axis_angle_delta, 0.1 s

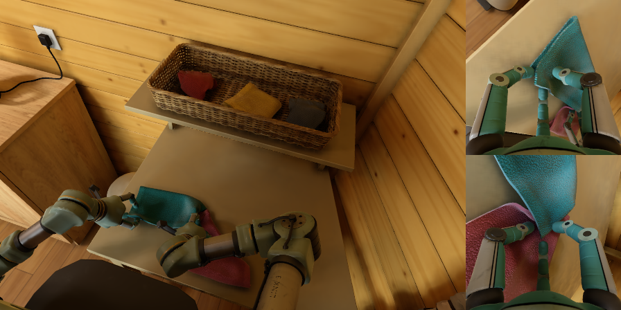R 436 -23 31, 62 5 -79, 60 -68 42, 35, tips 0 -25 146, 22 12 147, -22 13 147. L 420 199 30, 45 -21 -87, 88 -3 47, 35, tips 0 26 146, 22 -13 147, -22 -13 147. Base. Camera 118 -174 874, 60 13 -79, 29 -95 7

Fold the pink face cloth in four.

right position: -0.6 0.0 0.3; gripper: 5.0; thumb: 0.0 -0.8 0.0; index: 0.6 0.4 0.0; middle: -0.6 0.4 0.0
left position: -0.6 0.0 0.1; gripper: 5.0; thumb: 0.0 0.7 0.0; index: 0.7 -0.4 0.0; middle: -0.7 -0.4 0.0
base: 0.0 0.0 0.0
